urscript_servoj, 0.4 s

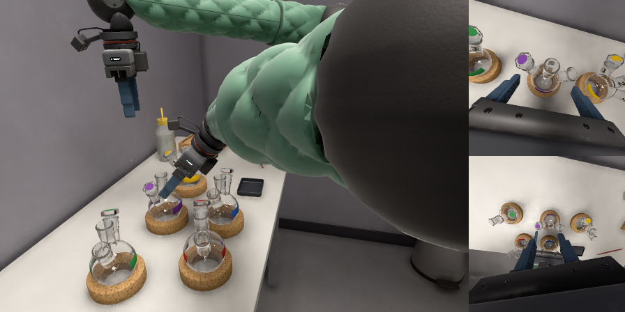R joints 95 7 -84 45 87 -98 16, 1038 0 314, 1 -1 -100, 38 -93 1, 43. L joints 96 20 -110 87 54 -61 -97, 969 -25 130, 64 0 -77, 0 -100 0, 101. Torso joints 659. Camera 664 521 463, 25 -88 -41, -96 -26 -3
servoj([1.6614, 0.1249, -1.4596, 0.7855, 1.5261, -1.7128, 0.2740]) # right
rq_move(155) # right
servoj([1.6690, 0.3454, -1.9164, 1.5188, 0.9437, -1.0630, -1.6936]) # left
rq_move(20) # left
set_torso([0.659])

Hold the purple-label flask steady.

servoj([1.6207, 0.3256, -1.9247, 1.4535, 0.9066, -1.0141, -1.7046]) # left
